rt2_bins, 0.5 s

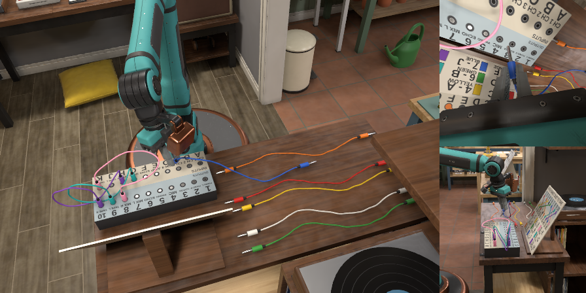R 509 79 965, 15 23 -96, -83 56 1, 12. Camera 1148 280 1726, -67 -7 -74, -5 100 -6

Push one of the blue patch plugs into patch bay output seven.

0 146 70 125 183 88 49 255
